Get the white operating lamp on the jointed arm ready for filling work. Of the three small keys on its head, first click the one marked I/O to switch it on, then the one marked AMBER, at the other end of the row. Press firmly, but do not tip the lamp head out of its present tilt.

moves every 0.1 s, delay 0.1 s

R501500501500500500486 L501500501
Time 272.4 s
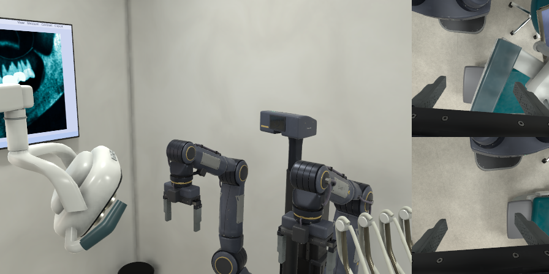C511 R481621519500600500577500436110e525594576 L559621455500600500577500436110e607594508

R498499494499500502500
R495498483496501506473
R491496471494502510500 L500499500
R487493461492503513460
R485490456490503514473
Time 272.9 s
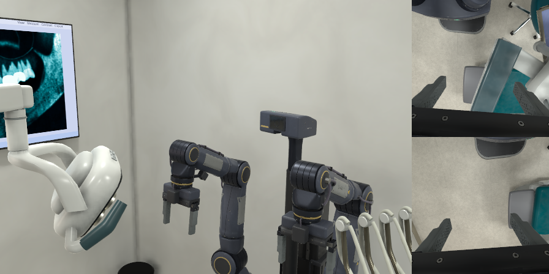C511 R478620510489599494576504435089e526594572 L559621455500600500577500436110e607594508

R486488456490502515474
R486485457490502515500
R486483457490503516486
R486481458490503516500
R487478459489503515486
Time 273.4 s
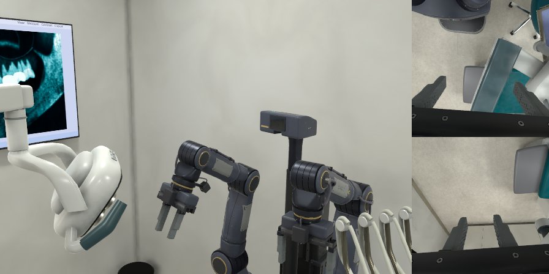C511 R470613486462590479570513429042e532595557 L558621455500600500577500436110e607594508

R488476460489503515500
R489474460490502516486
R491472462490502516500
R492471464490503515485
R493470465490503515500
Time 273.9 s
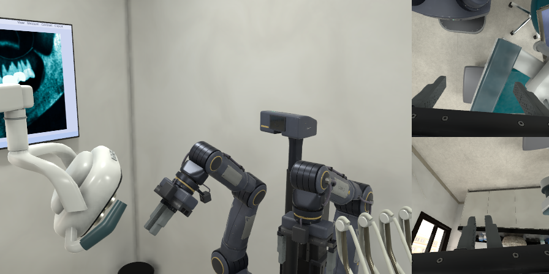C511 R463599464438571467561518423007e535599541 L559621455500600500577500436110e607594508

R495469466490502515500
R496471472491502514500
R498477480493502510500
R499485488496501506500
R500494496498500503500
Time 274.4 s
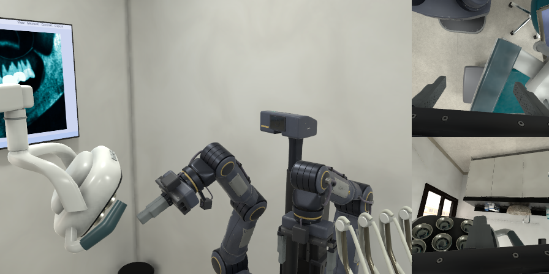C511 R461586449422550461553520418000e533606527 L559621455500600500577500436110e607594508

R500498501
hold
hold
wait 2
R500498503
hold
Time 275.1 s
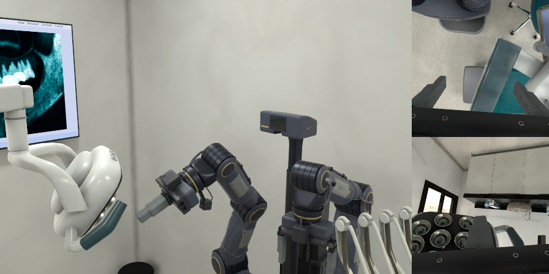C511 R461585448421548461553520418000e533606526 L559621455500600500577500436110e607594508

hold
hold
hold
R500496502e499495502 L501496501e500497500
R500490502e499490502 L501490501e500491500
R500484502e500484501 L500484502e500485500
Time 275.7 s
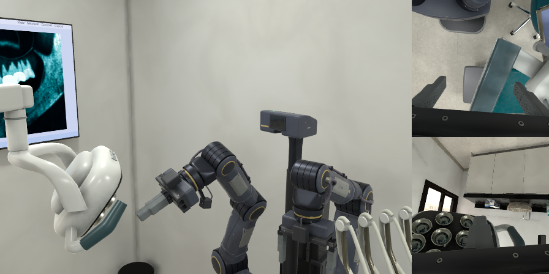C511 R461583448422548461553520418000e533605526 L559620455500600500577500436110e607593508

R501480501e499481499 L500480502e500481500
R501475501e495480497 L500476501e499479499
R500474502e494480497 L500474501e498479499
R499478501e497481498 L500477501e499480499
R500479501e500480499 L500479502e500480500
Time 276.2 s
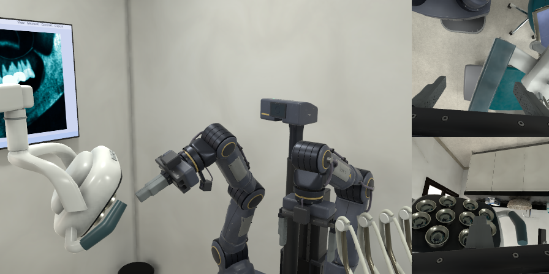C511 R461571449421548461553520418000e531595526 L559608455500600500577500436110e607583507

R501479502e500480500 L501480502e500479500
R501479502e499480500 L501479502e499480500
R500479502e500480500 L500479501e500480500
R500480501e500480499 L500480501e500480500
R501479501e500480499 L500480501e500480500
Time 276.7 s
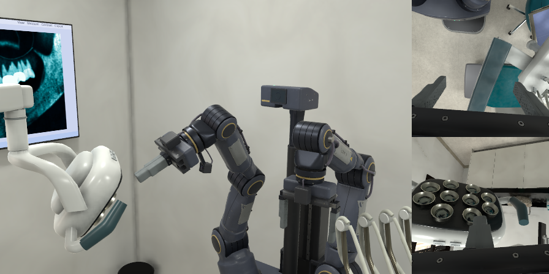C511 R461560449421548461553520418000e531584526 L559597455500600500577500436110e607572507

R500478501e500479500 L500478502e500479500
R500480502e501479500 L500479502e500479500
R500479502e500479500 L501479502e500480500
R501479502e500480500 L501480501e500479500
R500480502e500480500 L500480501e500480500
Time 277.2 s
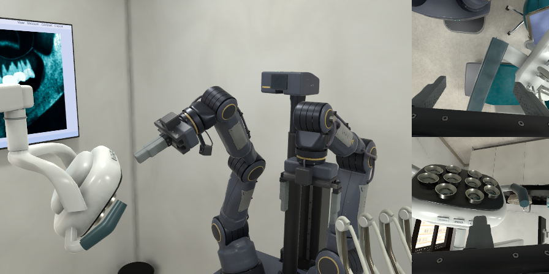C511 R461549448421548461553520418000e531573526 L559585455500600500577500436110e607561507

R500479501e500480500 L500479501e500480500
R500481501e502479501 L500481502e501479501
R501486502e507479504 L500486502e503480502
R501492502e506488503 L500493502e502489501
hold
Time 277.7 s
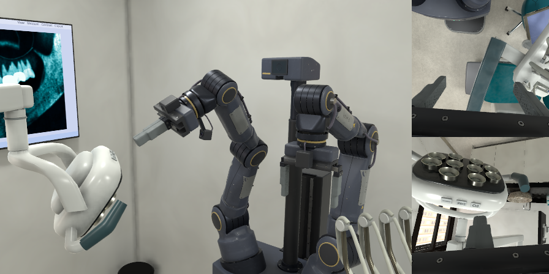C511 R461540448422548461553520418000e532562527 L559577455500600500577500436110e607550508

hold
hold
hold
hold
R493501500
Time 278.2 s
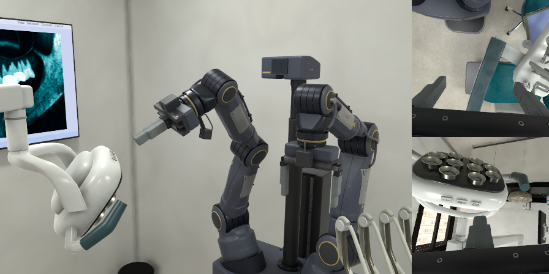C511 R461540448421548461553520418000e533561527 L559577455500600500577500436110e607549508

R485503498
R480506497 L500499501
R481507496
R485508497
R488508498
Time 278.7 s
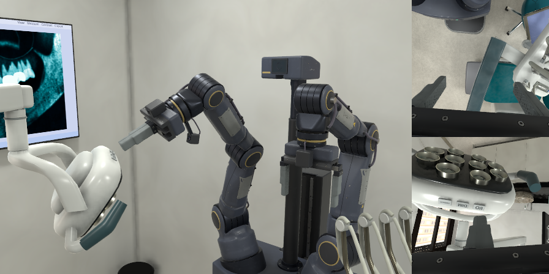C511 R452543446421548461553520418000e529562524 L558577455500600500577500436110e607549507

R491507499
R494506500
R496506500
R496504500
R498503501
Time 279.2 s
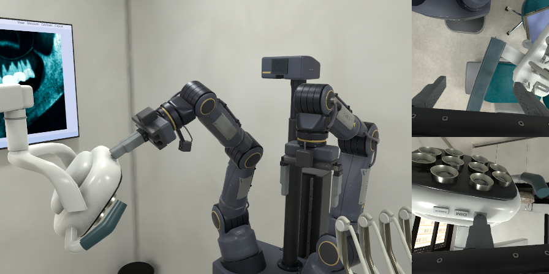C511 R448547445421548461553520418000e528562524 L559576455500600500577500436110e607549507

hold
R499501501
hold
R499500501
R503495503
R506491506
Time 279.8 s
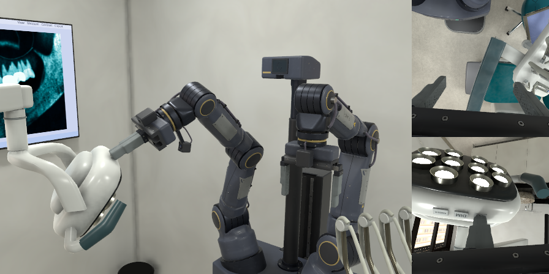C511 R448547445421548461553520418000e529562524 L559577455500600500577500436110e607549507

R505489513
R502490520
R496494528
R492498531
R490502524
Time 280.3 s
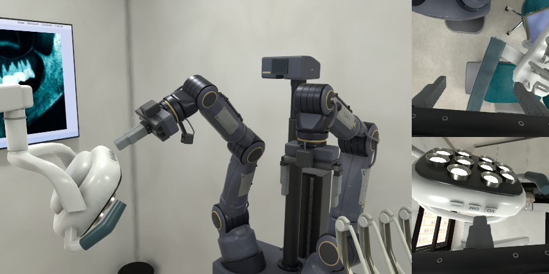C511 R449543453421548461553520418000e531559530 L559576455500600500577500436110e607549507

R490505516
R491507508
R494506503
R495505501
R497505500
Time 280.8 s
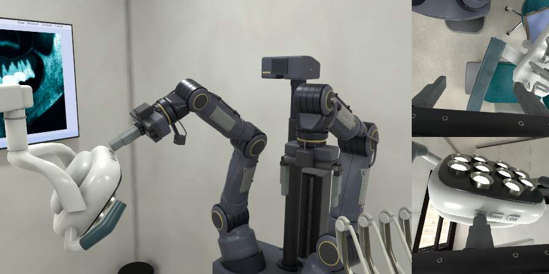C511 R444546460422548461553520418000e533557536 L559577455500600500577500436110e607549507

R498503501
R499502501
hold
hold
R504496502
R510490504500500499540
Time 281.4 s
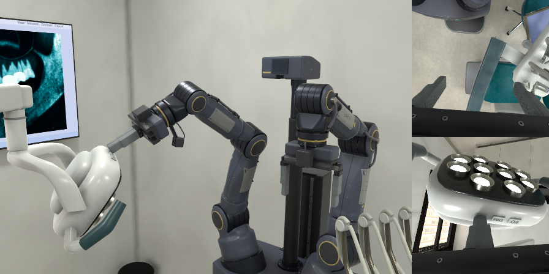C511 R443547459421547461553520418000e533557535 L559576455500600500577500436110e607549507

R516487508500500500540
R521488512500500500540
R526492515500500500540
R530494517500500500540e519496521
R534496518500500500540
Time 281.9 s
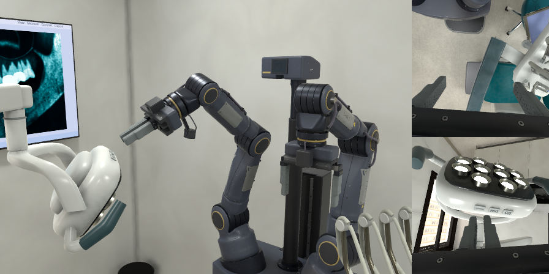C511 R452542463422548461553520418018e538556540 L559576455500600500577500436110e607549507

R534498519500500500540
R530500517500500500540
R524500514500501500540
R514500508500501500535
hold
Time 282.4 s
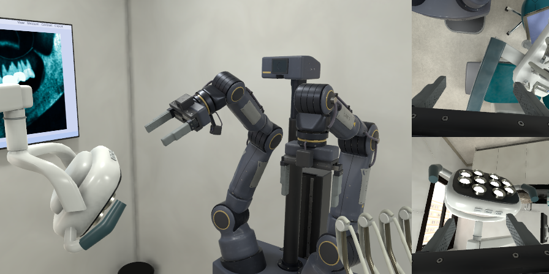C511 R469541472421547460553520418090e550555551 L559576455500600500577500436110e607549507

R500500502
hold
hold
hold
hold
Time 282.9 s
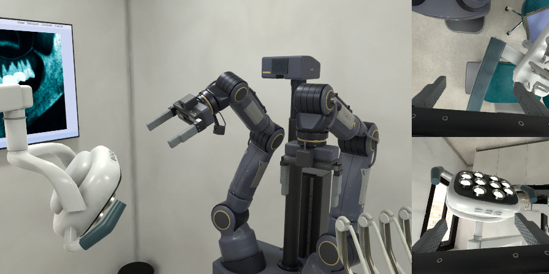C511 R470542473421548461553520418110e551556552 L559576455500600500577500436110e607549507

hold
hold
hold
hold
hold
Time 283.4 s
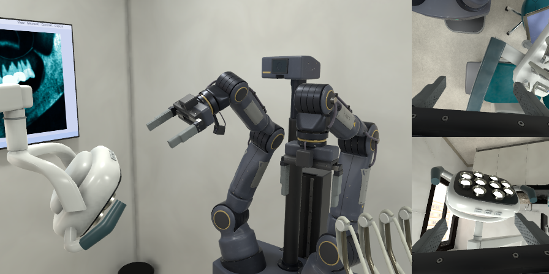C511 R470542473421548461553520418110e551556552 L559576455500600500577500436110e607549507

hold
hold
hold
hold
hold
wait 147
done
